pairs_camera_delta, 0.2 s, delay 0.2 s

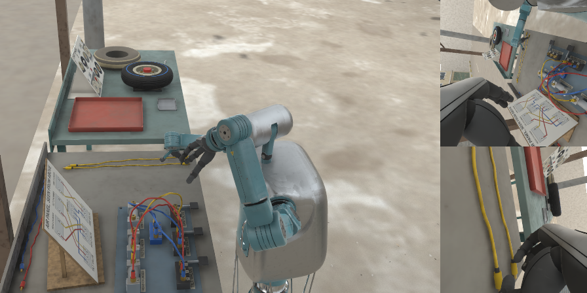R -190 61 2460, 42 65 64, -46 -46 76, 13, tips 17 27 107, 17 67 108, 7 43 74. L -89 63 1428, -62 74 26, 15 44 -89, 96, tips 15 12 123, 21 -106 124, 4 -106 125. Base. Camera 2153, 7 -87 -49

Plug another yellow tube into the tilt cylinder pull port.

R: position x=+4 y=+3 z=+6 rotation rx=+0.5 ry=+1.2 rz=-0.6 grip=+1 thumb thumb_x=+0 thumb_y=+0 thumb_z=+0 index index_x=+1 index_y=+1 index_z=+0 middle middle_x=+0 middle_y=+0 middle_z=+0 | L: position x=+0 y=+0 z=+0
